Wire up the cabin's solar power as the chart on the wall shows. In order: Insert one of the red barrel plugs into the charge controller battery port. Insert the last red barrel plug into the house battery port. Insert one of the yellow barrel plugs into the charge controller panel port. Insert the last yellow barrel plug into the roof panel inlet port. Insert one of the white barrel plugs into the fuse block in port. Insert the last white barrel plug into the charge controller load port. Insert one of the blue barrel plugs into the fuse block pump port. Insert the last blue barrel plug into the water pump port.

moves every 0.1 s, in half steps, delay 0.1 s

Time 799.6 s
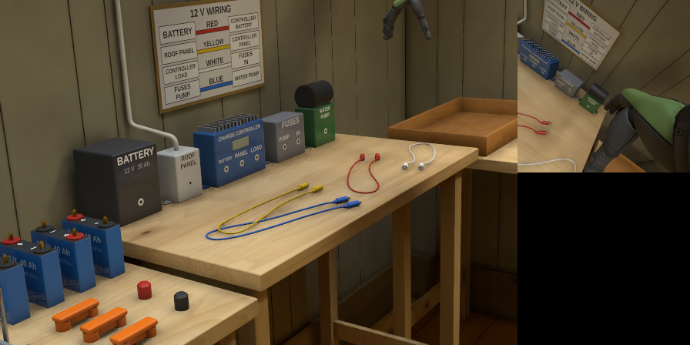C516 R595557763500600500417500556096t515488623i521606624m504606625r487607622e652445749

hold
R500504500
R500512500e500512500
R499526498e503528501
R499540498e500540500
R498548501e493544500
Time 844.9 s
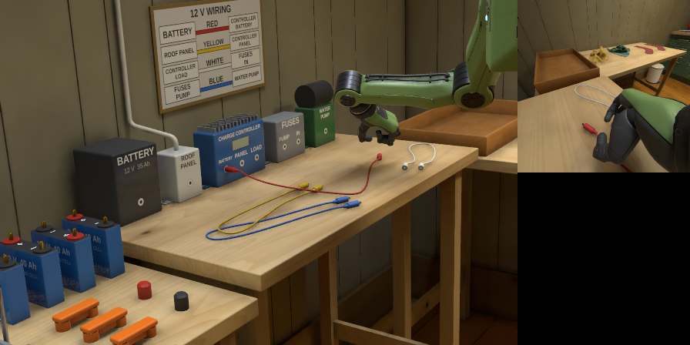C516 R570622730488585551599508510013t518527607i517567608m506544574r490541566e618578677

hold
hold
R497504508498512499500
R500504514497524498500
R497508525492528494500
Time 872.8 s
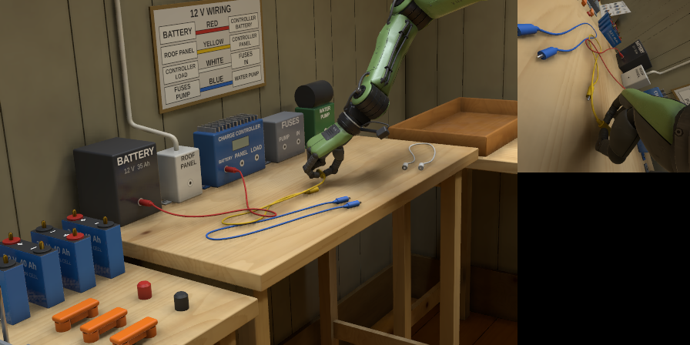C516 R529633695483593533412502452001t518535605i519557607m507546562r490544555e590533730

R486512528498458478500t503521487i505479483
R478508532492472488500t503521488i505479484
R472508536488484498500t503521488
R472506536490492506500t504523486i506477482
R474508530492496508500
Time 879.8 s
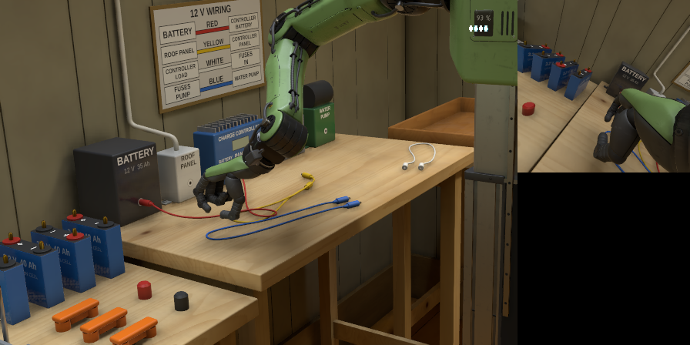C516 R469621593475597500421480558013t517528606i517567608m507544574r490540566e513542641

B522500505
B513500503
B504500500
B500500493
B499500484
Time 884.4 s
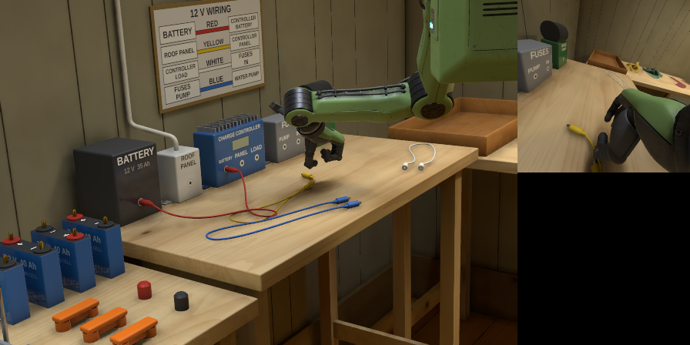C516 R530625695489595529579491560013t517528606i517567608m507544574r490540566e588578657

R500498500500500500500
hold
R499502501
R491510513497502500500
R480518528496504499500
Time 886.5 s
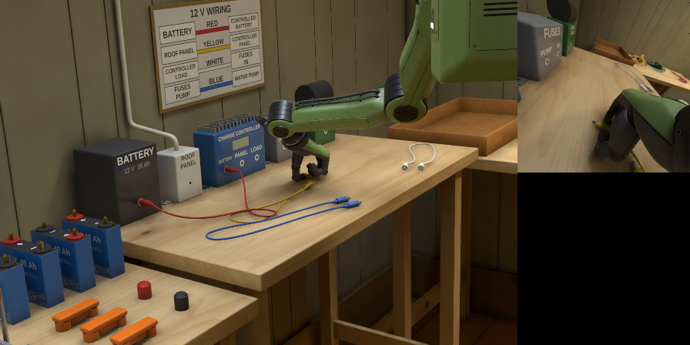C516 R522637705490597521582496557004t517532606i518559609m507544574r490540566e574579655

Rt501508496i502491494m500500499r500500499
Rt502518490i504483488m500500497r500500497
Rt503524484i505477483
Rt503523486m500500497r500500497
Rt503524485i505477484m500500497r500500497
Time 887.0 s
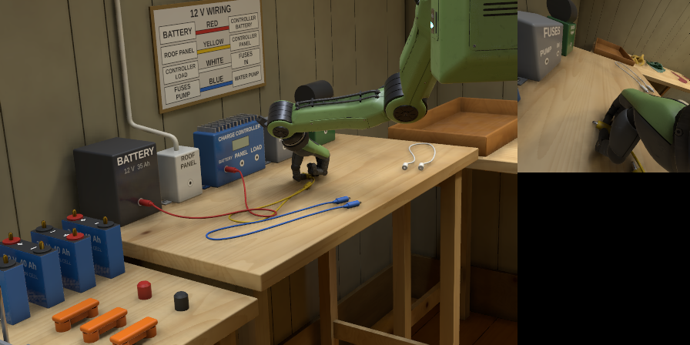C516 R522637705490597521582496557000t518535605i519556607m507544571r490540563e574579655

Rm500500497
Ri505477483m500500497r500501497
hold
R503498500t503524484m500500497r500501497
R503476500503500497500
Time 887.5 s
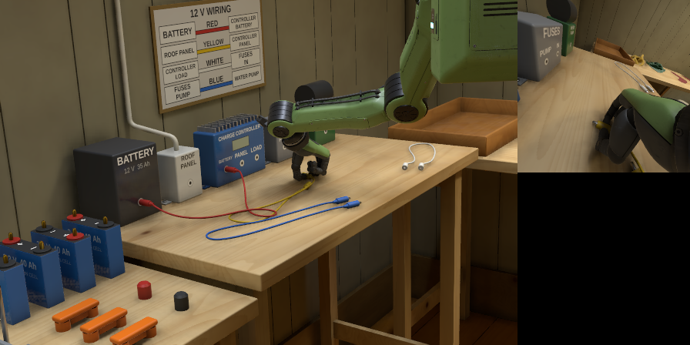C516 R523637705490597521582496557000t518535605i519556607m507544566r490541559e575579655

R497450500504498496500t503522485i505478484m500500497r500501498
R471428496501490499500t502518488i504481487r500501498
R444424490497480503500t502514492i503484491m500501497r500501498
R413456486489472509500t501510494i502488493r500501498
R390496490484466515500m500501499r500501499
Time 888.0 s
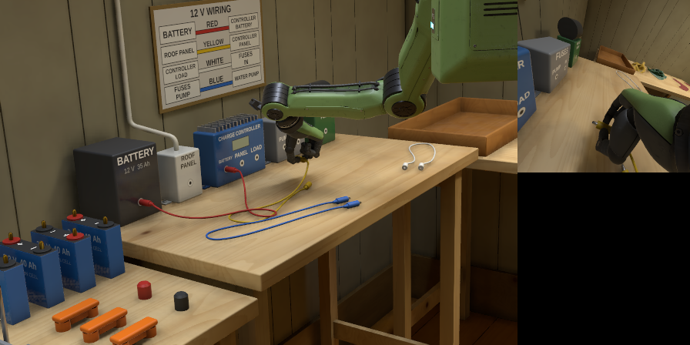C516 R515623704488597520576496565000t518535606i519557608m507544562r490543555e571576657

R391524507484470515500t502512493i501486491
R408532527488478513500t503515491i499484489m500500501r500500501
R435528530491488510500t504517489i500482487
R460518523493496507500t504520488i504480486
R481510512t504522486i505478484
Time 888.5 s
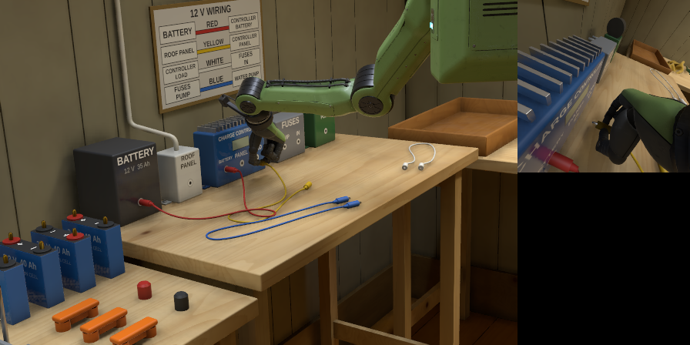C516 R491628707475597504561513578001t518535605i519556608m507545562r490544555e554573654

Rt504524484i506477482
Rt503521487i505480485
Rt502517490i504483489m500501498r500501499
Rt502512493i503487492
Rt501511494i502488493m500501500
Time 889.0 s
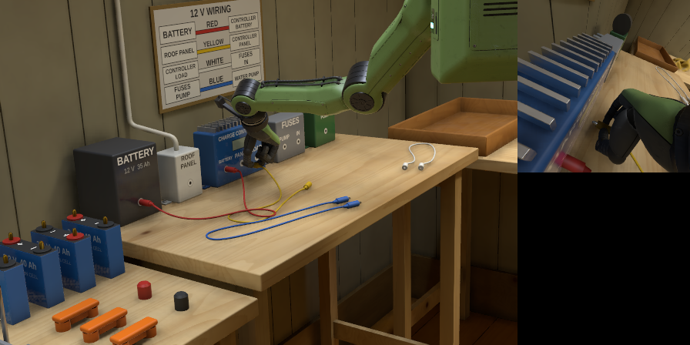C516 R489629708474596503561514578001t518535606i519556608m507545561r490544555e553572653

R497500503500498500500m500500501r500499500
R490498508500496500500
R488498511499494501500
R489500509
R490498508t504511494i496488492m500499501r500500501
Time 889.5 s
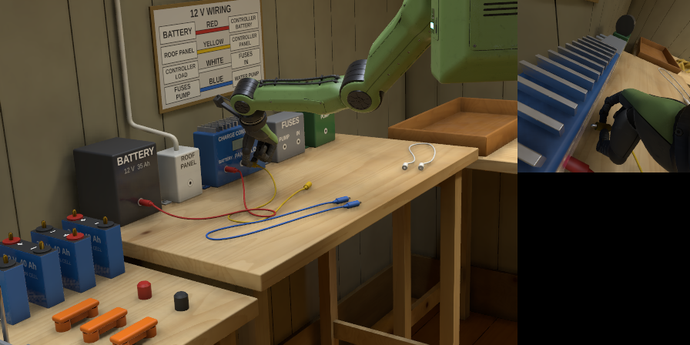C516 R488629710473596502559515580001t516535606i525555608m507546562r490543555e551571654

R490498505499500501500
R490498505499500501500
R487498505497500503500t505514492i500486491
R486498506t506517490i501483489
Rt507519488i503481487
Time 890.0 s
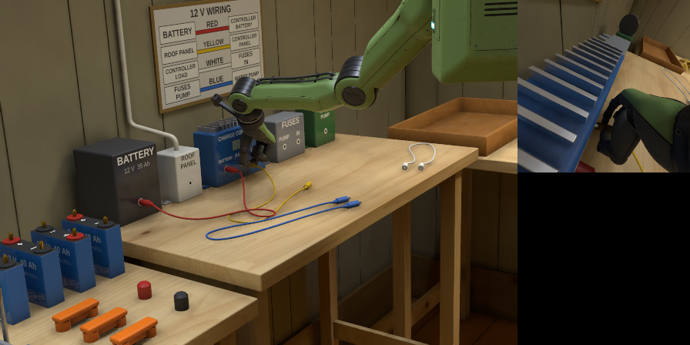C516 R486629710473596500559517579000t515535605i520556608m507545563r490543556e548569654

Rt508521487i504479485
Rt509523485i505477483
Rt509524484i506477482
R496496504500500500500
R503498500501500499500
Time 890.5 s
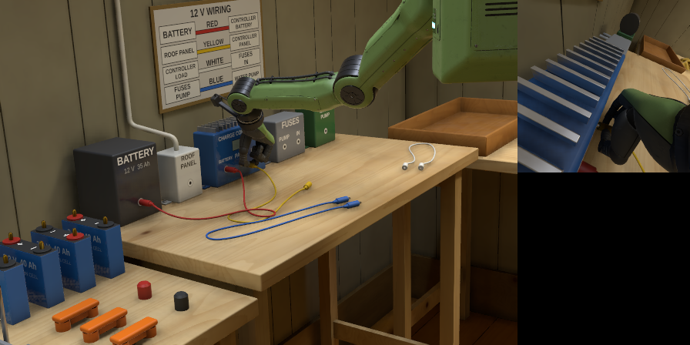C516 R486629710472596500558517579000t514536605i518556608m507545563r490543556e548569654

R508500497503500497500
R515500492503500497500
R518500489503500497500
R519500488503500497500t504521487i505480486
R515498489t503517490i504483489m500501498r500501498
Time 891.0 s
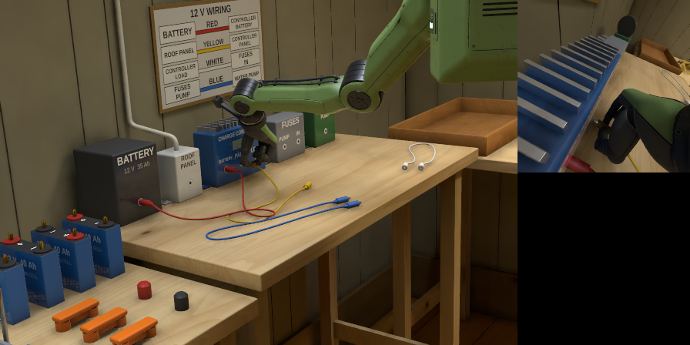C516 R489629709474596502558514580000t520535605i519556608m507545563r490543556e554572654

Rt502512493i503487492
Rt500511494i502489493m500501499r500500499
Rm500500501r500500501
R500500497
hold
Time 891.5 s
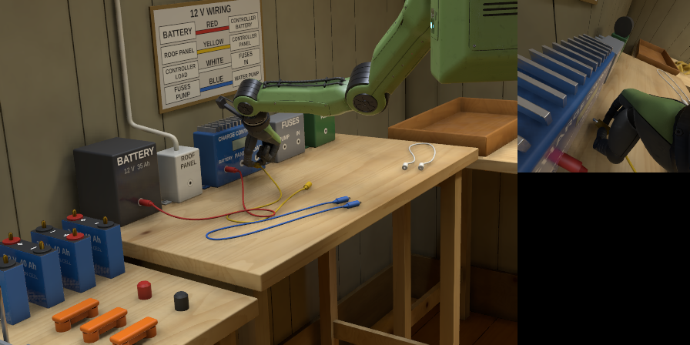C516 R490629708475597503559513580001t521535605i518557608m507546562r490544555e555573654

hold
R500500500
hold
R500500500500500500500
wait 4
Rt499511495i502488493r500499500
hold
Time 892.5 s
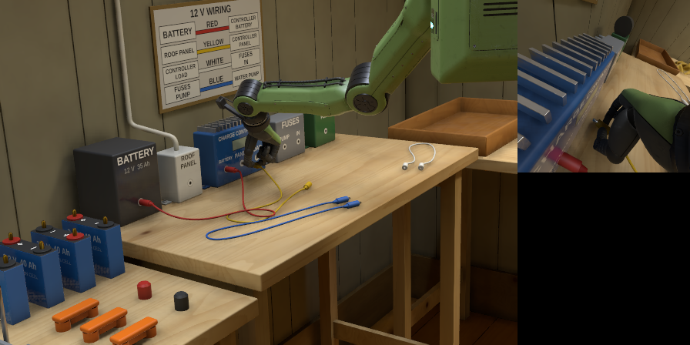C516 R490629708475597503559513580001t521535605i519557608m507546562r490544555e555573654

Ri500487492
Ri495488491
hold
hold
Rt503511494i501488492
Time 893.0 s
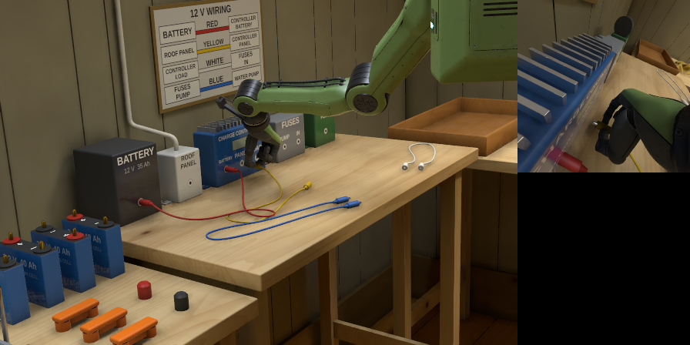C516 R490629708475597503559513580001t518534606i520556608m507546562r490543555e555573654

R497498503
R491498510499500501500
R485498513
R488500511499500501500
R490500508499500501500
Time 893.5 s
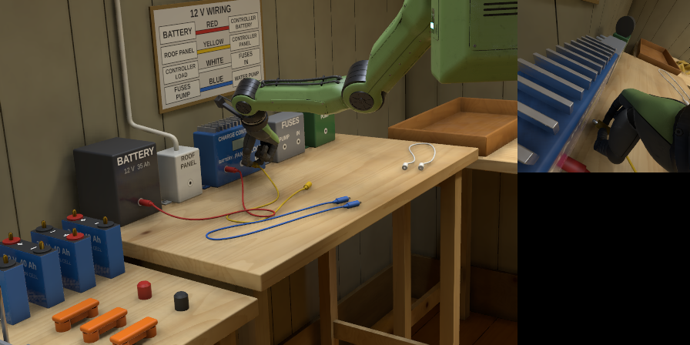C516 R488629710474596502558514580002t520534606i519556608m507546562r490543555e552571654

R489498506499500501500
R487498505499500501500
R486496506497500503500t501513494i503487492
R486496506t502515492i504485490
R486496506t503518490i504482488
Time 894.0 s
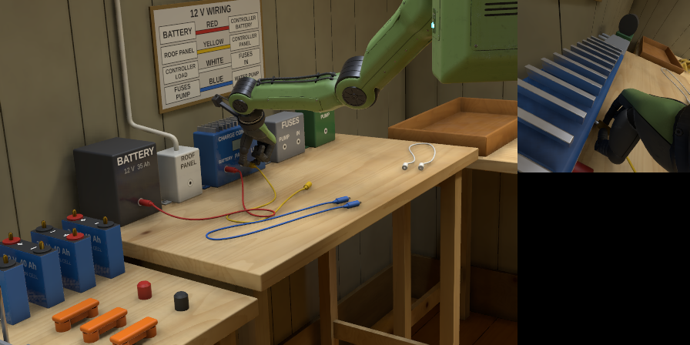C516 R487629711473596500559516579001t518535606i518556608m507546562r490543555e548569654

Rt504520488i505480486
Rt504522486i505478484
Rt505524484i506477481
R492494503
R500496500503500500500
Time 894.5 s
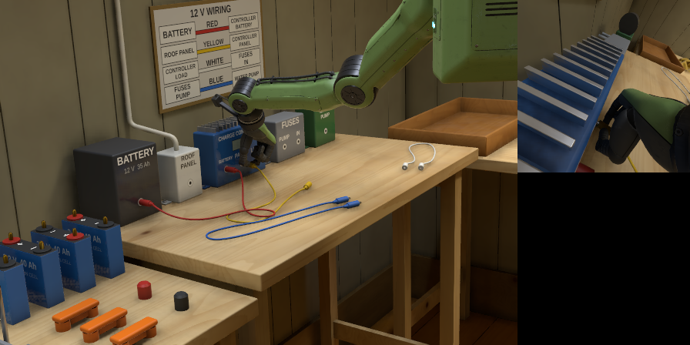C516 R487629711473596500559517579001t518535605i518556608m507546562r490543555e549569654

R506498497t503524484i506476481
R512498492503498497500
R516498488503498497500
R519498485503500497500t502520487i505479485
R517500491t501516490i504483488m500500499r500501499
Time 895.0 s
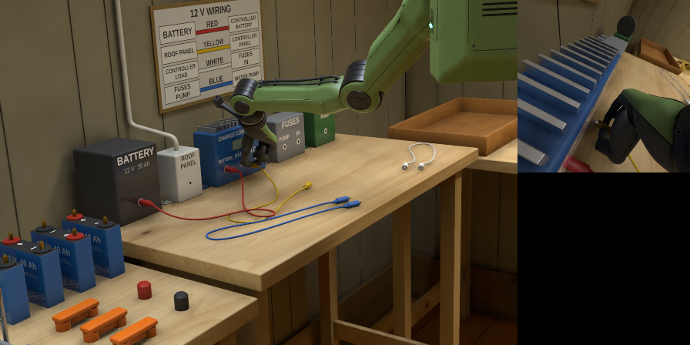C516 R489629709474596503559514580001t519535605i519556608m507546562r490543555e554573654

R508500497501500499500t500512493i503486491
Rt500510495i503488493
R499500499m500500501
hold
Rt501511494r500500501
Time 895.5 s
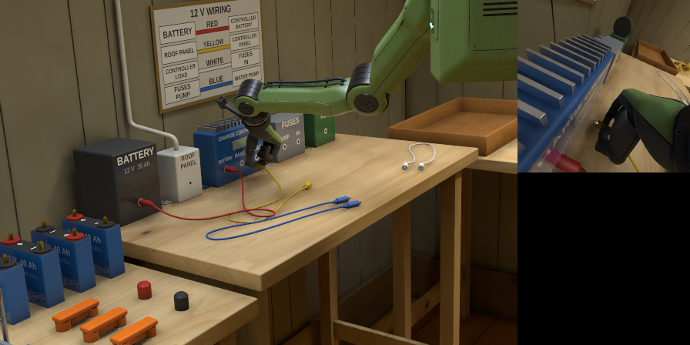C516 R491629708475597504559512580001t518535606i518556608m507546562r490544554e555573654

hold
R500500497
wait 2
R500498500
hold
R499500501
R490500508499494501500
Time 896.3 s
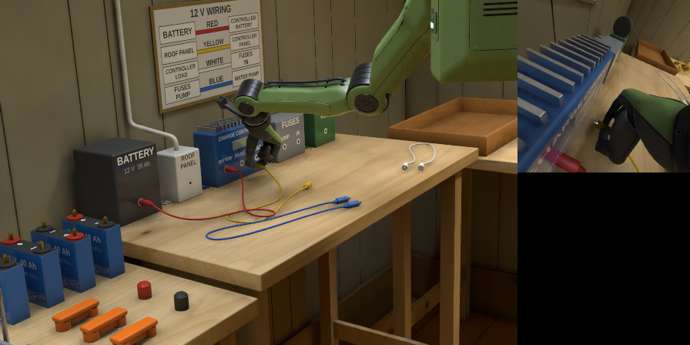C516 R491629708475597503559512580001t518535606i518556608m507546562r490544555e555573654

R482502514499490501500
R482502514499492501500
R486500509499496501500
R489498506
R490498505499500501500
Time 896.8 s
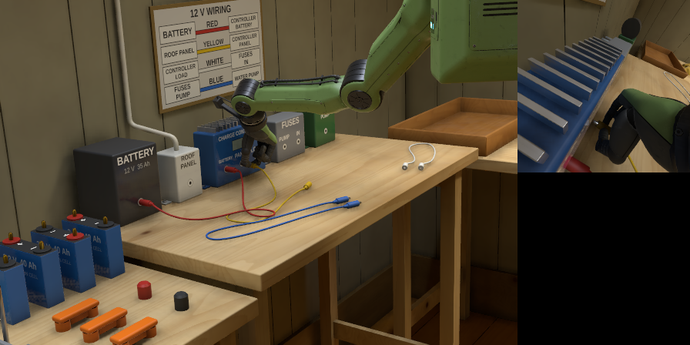C516 R487629710474596501554514583001t518535606i518556608m507546562r490544555e551571654

R489498503499500501500
R486496504500500503500t501514492i503485490r500499500
R487496505500500503500t502516491i504483488
Rt503518489i504481486
R490494502t504521487i505479484
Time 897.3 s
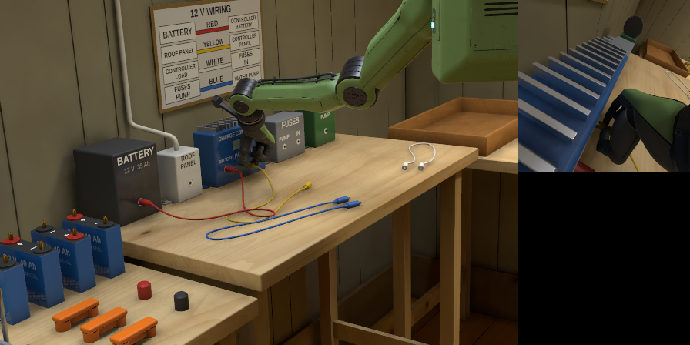C516 R486629711473596500555516582001t516535605i518557608m507546562r490543555e549569654

Rt505523485i506477482
Rt505523484i506476480
hold
R490494502497500497500
R490496502494502495500
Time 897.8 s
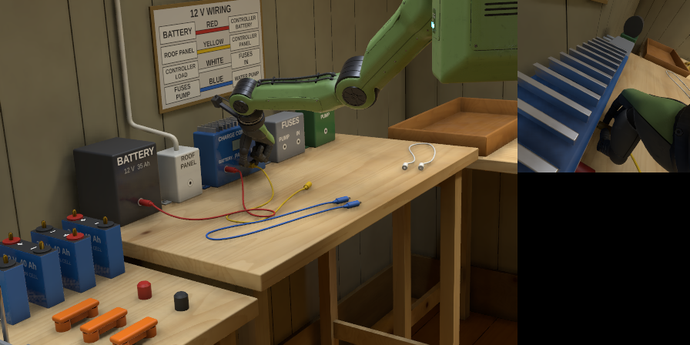C516 R486629711473596499555516582000t516536605i518557608m507546562r490543555e548569654

R490496502493502496500
R489494503493502496500
R482494505493500499500
R475494507494500503500
R469492510495498506500
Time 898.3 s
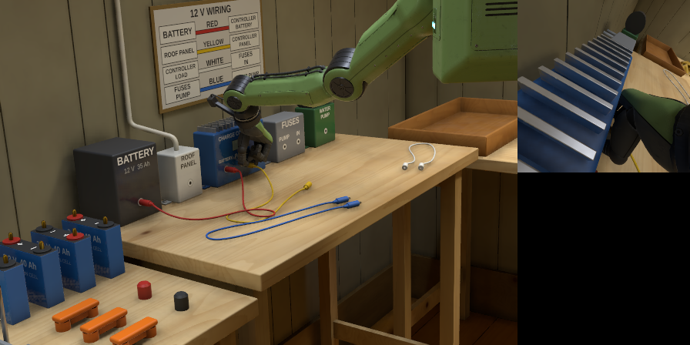C516 R485629711476597493558520579000t514537605i518557608m507546562r490543555e542564654

R465490512495498506500
hold
hold
R487496502501496501500
R494498500504496498500
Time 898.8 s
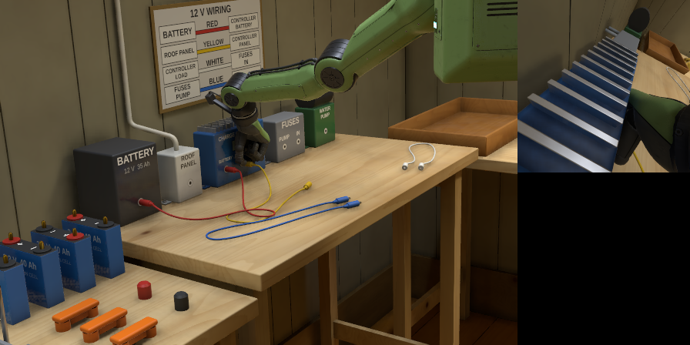C516 R483629712475596491558522578000t513537604i518557608m507546562r490543555e539561654

R501498499506496497500
R506500497506498497500
R504500496
hold
R503500497
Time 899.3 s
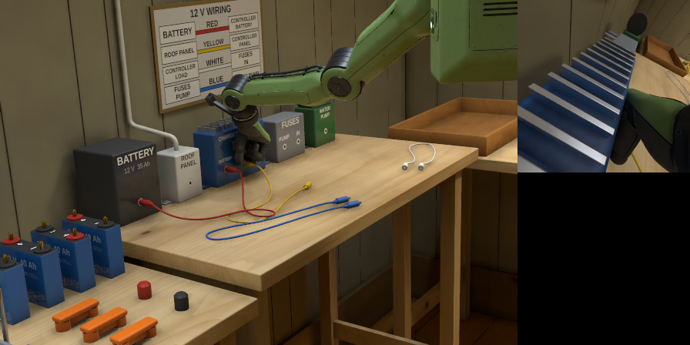C516 R484629712476597494557519580000t516536605i519557608m507546562r490543555e542564654

hold
Rt503518490i504480487
R503500500t501506497i501492497
Rt500499500i499500500
Rt500498499i500502499
Rt500497499i500503499
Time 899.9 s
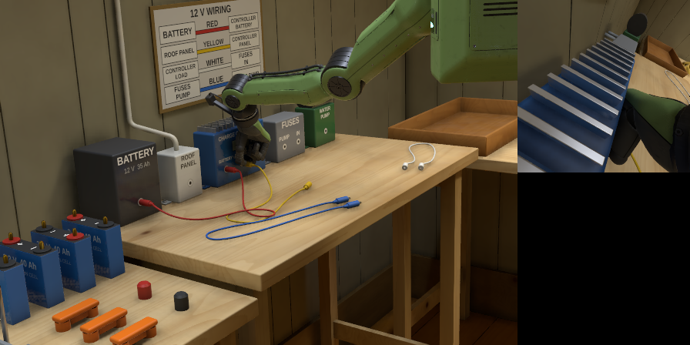C516 R484629712476597494557519580003t516534605i518559609m507546562r490543555e543564654

R501502499t500496500i500503499
Rt500493501i499507500m500499505r500498505
Rt501493502i499505500m500499506r500499505
R499498499t502498501m500500506r500499505
Rm499500506r500499505
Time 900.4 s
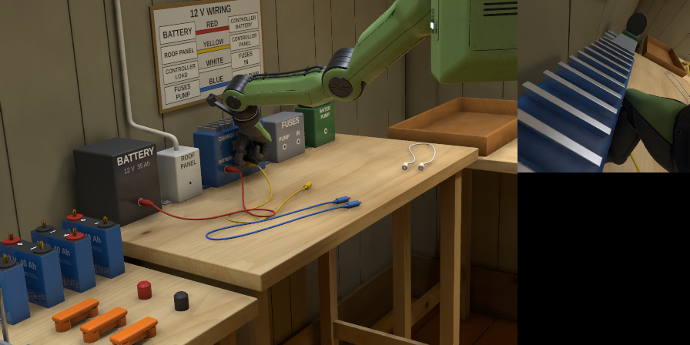C516 R484629712476597494557519580014t516526606i517566608m507545568r490542560e543565654

R500496500i500501500m499499505r500499505
R508482497503500497500m500499504
R518466492505502494500r500500502
R530458482510506495500
R541458470514510499500
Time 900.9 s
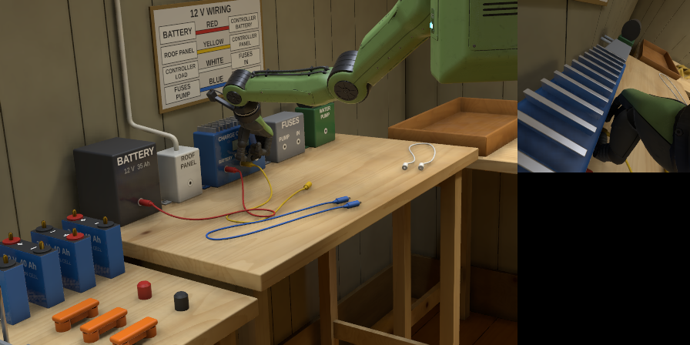C516 R488623710479598499559514579012t517528606i517567608m506544574r490540566e549568655

R553466454520516508500
R562472440523520516500
R570478429524522524500
R578482420524524533500
R584484414519524539500
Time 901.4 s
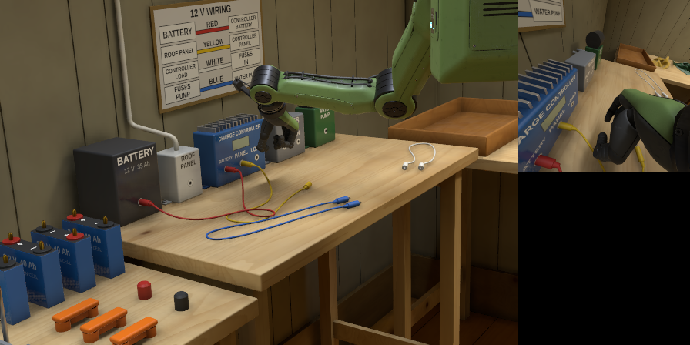C516 R505615695465590524571509570012t517528606i517567608m506544574r490540566e576578657

R585486412512524540500
R579488415505520537500
R574490421499514528500
R561492436497510519500
R542494454495506512500
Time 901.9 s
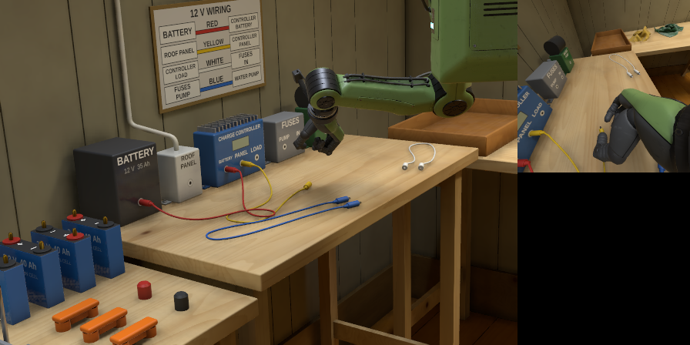C516 R524611675445576536576527559012t517528606i517567608m506544574r490540566e601577657

R523498472
hold
hold
hold
hold
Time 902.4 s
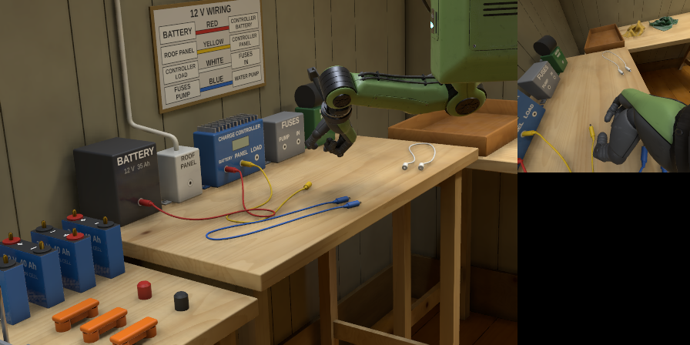C516 R527610671444575535576530558012t517528606i517567608m506544574r490540566e604577656

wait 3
R499500501
hold
R500500500
hold
B500500501
B500500506
B500500515
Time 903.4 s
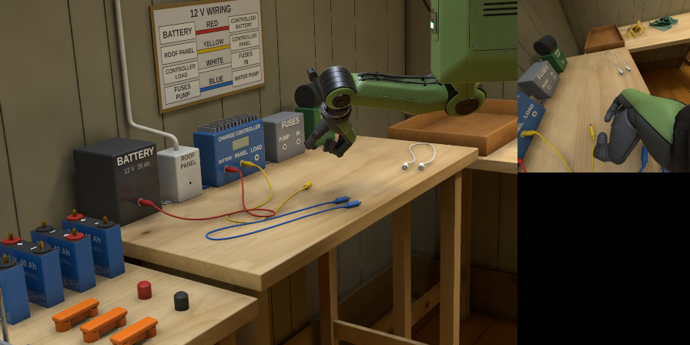C516 R527611671444575535576530558012t517528606i517567608m506544574r490540566e603577656

B500500525
R499500499 B500500534
R497500497 B500500543
B500500551
B500500558
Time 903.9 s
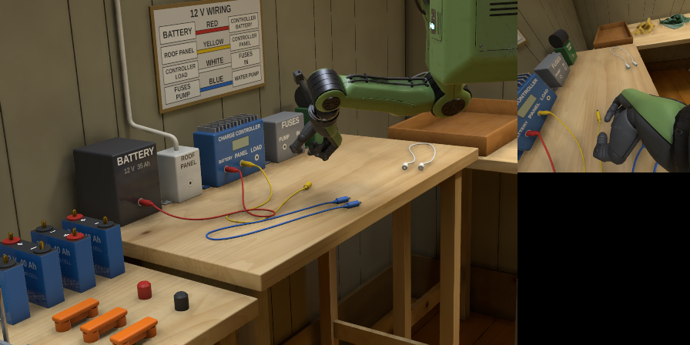C516 R516611663441575529570530565012t517528606i517567608m506544574r490540566e594577656

B500500564
B500500569
B500500574
R499500498 B500500578
B500500581
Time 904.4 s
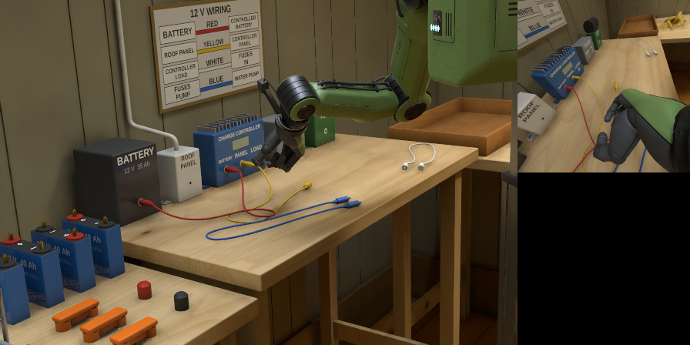C516 R491611636435575512549530582012t517528606i517567608m506544574r490540566e565577649

B500500582
B500500583
B500500582
B500500580
B500500577
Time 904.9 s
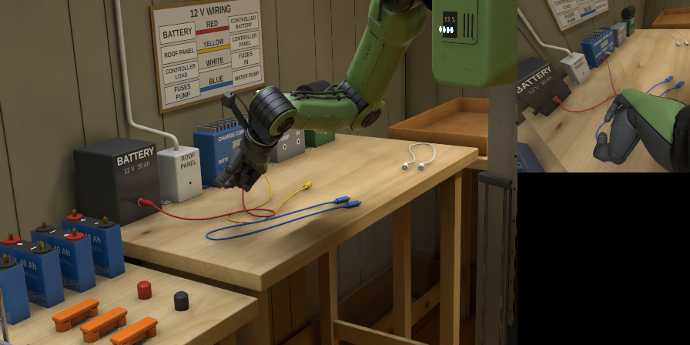C516 R472611599435575491522530593012t517528606i517567608m506544574r490540566e539578633

B500500572
B500500567
B500500562
B500500555
B500500547
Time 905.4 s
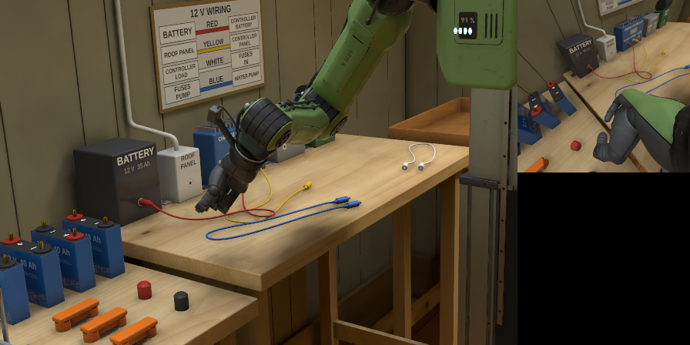C516 R466611565439575475498530595012t517528606i517567608m506544574r490540566e523578616

B500500539
R500500502 B500500530
B500500521
B500500511
R502500502 B503500504
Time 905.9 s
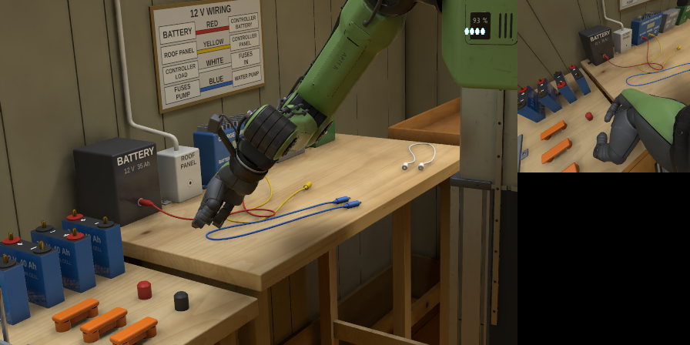C516 R466611549442575468487530595012t517528606i517567608m506544574r490540566e517577608

B513500500
B528500498
B542500498
B553500498
B558500498
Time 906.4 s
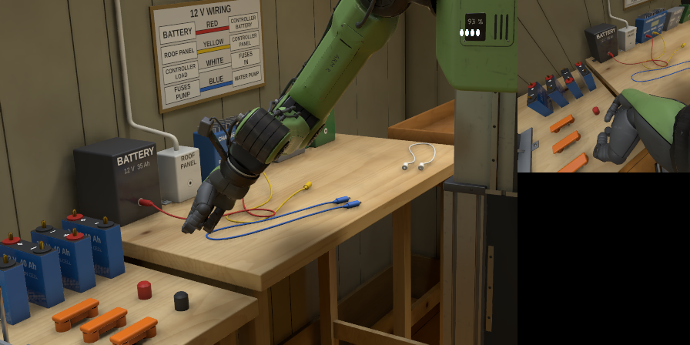C516 R459611538442575468487530594012t517528606i517567608m506544574r490540566e508577595

B558500498
B553500498
B544500499
B531500499
B515500500
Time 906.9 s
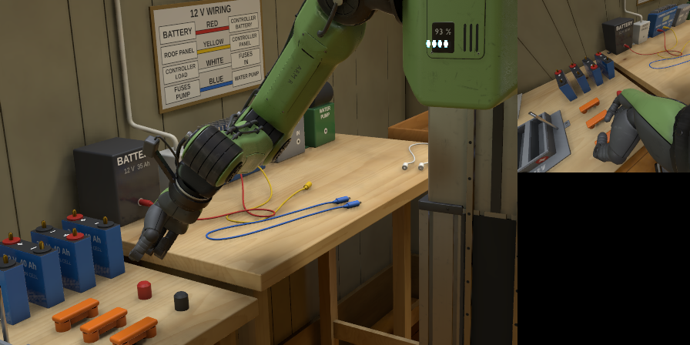C516 R443611515442575469487530595012t517528606i517567608m506544574r490540566e494577574

B503500497
B499500491
B499500482
B500500473
B500500464
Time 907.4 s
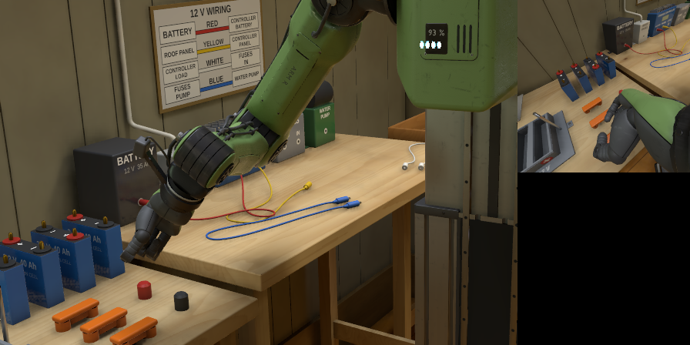C516 R442611519441575471491530595012t517528606i517567608m506544574r490540566e496577577

B500500456
B500500449
B500500442
R500500500 B500500436
R500500500 B500500431
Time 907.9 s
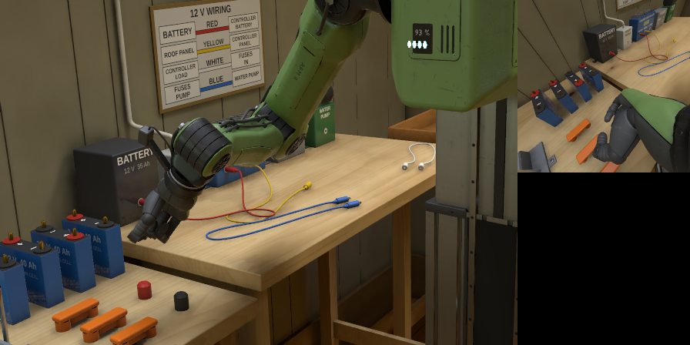C516 R444611544436575482508530595012t517528606i517567608m506544574r490540566e509577592

R502500502500502500500 B500500427
B500500423
B500500420
B500500417
B500500417
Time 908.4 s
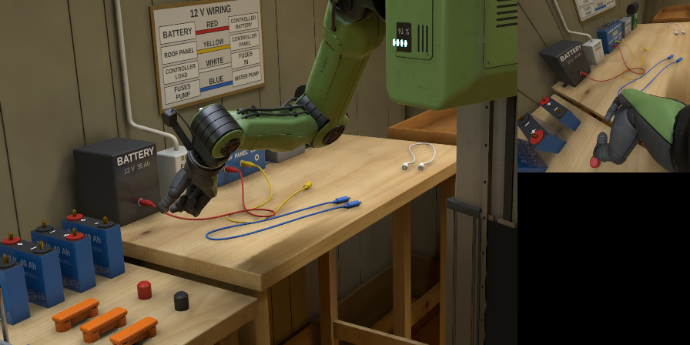C516 R455611581434575501536530589012t517528606i517567608m506544574r490540566e532577609

B500500417
B500500418
B500500420
B500500422
B500500426
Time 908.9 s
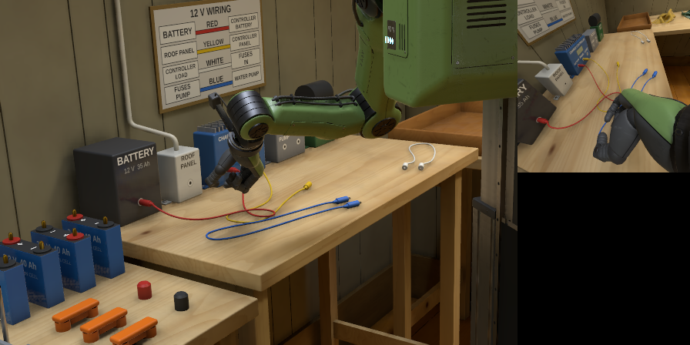C516 R476611612437575519558530575012t517528606i517567608m506544574r490540566e554577617

B500500431
B500500436
B500500442
B500500449
B500500457
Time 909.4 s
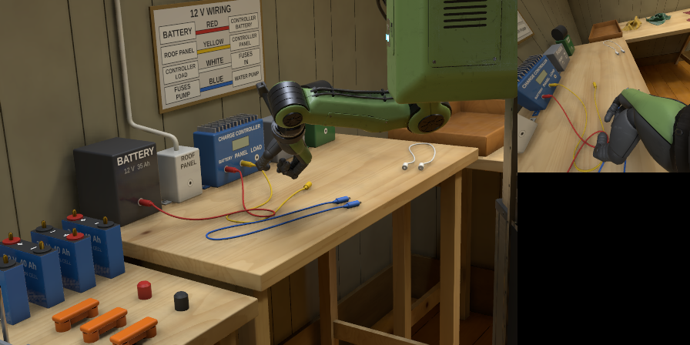C516 R504611636444575536577530557012t517528606i517567608m506544574r490540566e582577620

R497498500 B500500465
B500500473
B500500481
B500500490
R498500499500498500500
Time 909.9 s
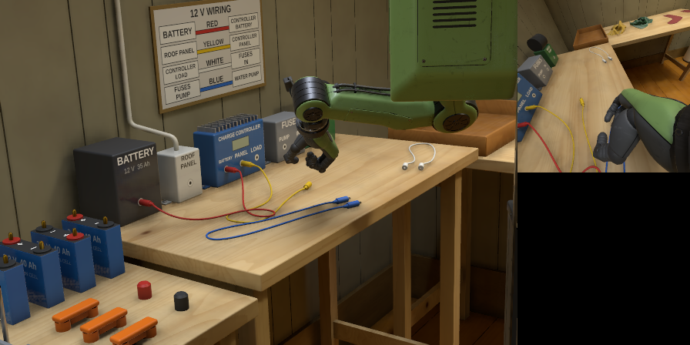C516 R517611643448575541582530548012t517528606i517567608m506544574r490540566e591577619

hold
hold
hold
hold
R499506522501514496500
R496516546503528492500
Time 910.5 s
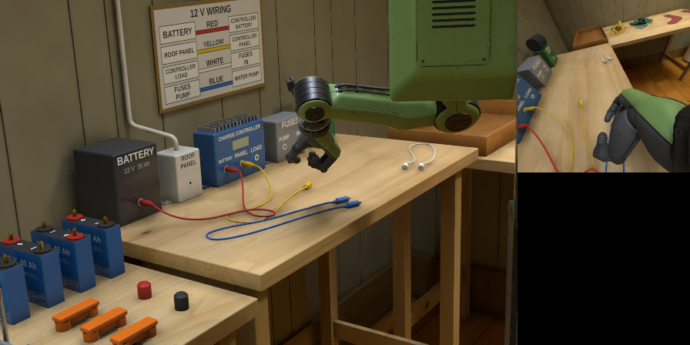C516 R517611644449575542583530548012t517528606i517567608m506544574r490540566e589578619

R491526575504538491500
R489534593504544488500
R489536601499548487500
R489532593497548488500
R492524576494544488500
